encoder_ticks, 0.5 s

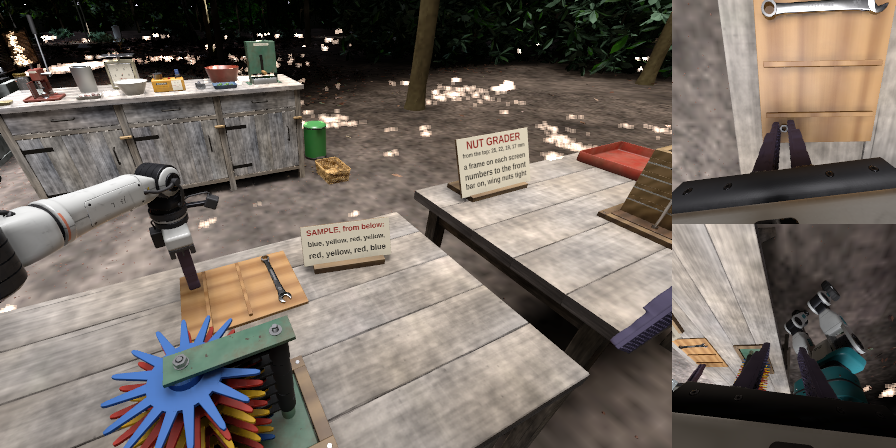R joints 115 52 -103 93 -45 91 100, 415 -191 263, -25 43 -87, -86 -51 0, 50. L joints 74 54 -79 48 -96 83 -44, 535 534 20, 0 0 -100, -61 -79 0, 14. Torso joints 324. Base. Camera 153 31 533, 78 29 -55, 35 -94 0
3352,2643,879,3101,1531,3086,3191,50,2895,2663,1150,2594,961,2989,1547,14,324,0,0,2048

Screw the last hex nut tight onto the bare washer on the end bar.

3352,2644,879,3102,1531,3086,3191,50,2919,2691,1154,2662,957,3024,1620,0,324,0,0,2048
